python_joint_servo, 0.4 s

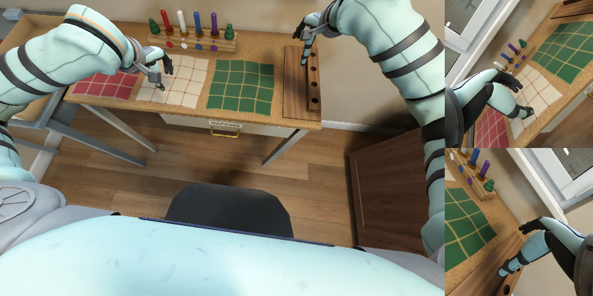R joints 66 48 -37 102 74 -97 72, 612 -155 909, 6 1 -100, 98 19 6, 81, tips 13 -10 103, 18 89 104, 3 90 105. L joints 52 72 -32 136 85 -103 93, 466 217 907, 0 0 -100, -99 11 0, 44, tips 12 -11 105, 18 -67 105, 4 -68 105. Torso joints 173. Base. Head 7 59. Camera 167 9 1259, 31 6 -95, 12 -99 -3
right.servo_j([1.148, 0.842, -0.644, 1.782, 1.289, -1.687, 1.249])
right.gripper.move(0.081)
right.move_thumb(0.013, -0.010, 0.103)
right.move_index(0.018, 0.089, 0.104)
right.move_middle(0.003, 0.090, 0.105)
left.servo_j([0.902, 1.249, -0.551, 2.366, 1.482, -1.791, 1.631])
left.gripper.move(0.044)
left.move_thumb(0.012, -0.011, 0.105)
left.move_index(0.018, -0.067, 0.105)
left.move_middle(0.004, -0.068, 0.105)
torso.move(0.173)
base.move(0.000, 0.000, 0.000)
head.move(0.127, 1.033)

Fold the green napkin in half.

right.servo_j([1.171, 0.828, -0.664, 1.752, 1.344, -1.738, 1.284])
left.move_thumb(0.013, -0.010, 0.104)
left.move_index(0.018, -0.068, 0.105)
